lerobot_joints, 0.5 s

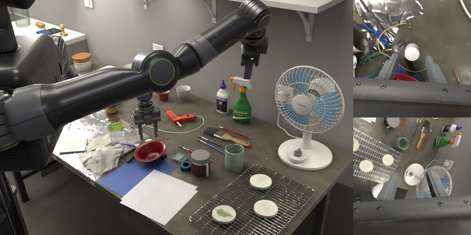R joints 98 -8 19 42 -92 43, 679 148 502, 5 50 -87, 15 85 50, 55. L joints -9 48 92 48 -83 -77, 340 513 58, 0 0 -100, 97 23 -1, 52. Torso joints 804. Camera 462 -904 945, 0 87 -50, 100 -3 -5
{"right_j1.pos": 98.2, "right_j2.pos": -7.6, "right_j3.pos": 18.6, "right_j4.pos": 41.8, "right_j5.pos": -91.7, "right_j6.pos": 42.8, "right_grip.pos": 50, "left_j1.pos": -9.1, "left_j2.pos": 47.7, "left_j3.pos": 92.2, "left_j4.pos": 47.8, "left_j5.pos": -82.7, "left_j6.pos": -77.3, "left_grip.pos": 47, "t1.pos": 803.7}

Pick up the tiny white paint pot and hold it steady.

{"right_j1.pos": 98.2, "right_j2.pos": -7.6, "right_j3.pos": 18.5, "right_j4.pos": 41.8, "right_j5.pos": -91.6, "right_j6.pos": 42.8, "right_grip.pos": 50, "left_j1.pos": -8.8, "left_j2.pos": 45.4, "left_j3.pos": 89.5, "left_j4.pos": 45.3, "left_j5.pos": -80.8, "left_j6.pos": -79.2, "left_grip.pos": 43, "t1.pos": 803.7}
